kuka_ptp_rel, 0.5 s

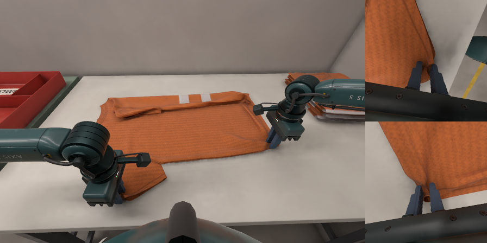R joints 106 54 -123 99 -84 69 -52, 466 -302 814, 0 0 -100, 100 5 0, 15. L joints 78 52 -93 138 -103 88 -5, 290 166 815, 0 0 -100, -100 1 0, 18. Torso joints 309. Base. Head 0 43. Camera 112 0 1242, 73 0 -68, 0 -100 0

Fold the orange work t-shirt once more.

R: PTP_REL {A1 -0.15, A2 -0.12, A3 0.13, A4 -0.38, A5 0.42, A6 0.17, A7 -0.77}
R: GRIP(7.0)
L: PTP_REL {A1 -0.02, A2 0.03, A3 0.07, A4 -0.22, A5 0.21, A6 -0.09, A7 -0.27}
L: GRIP(7.8)
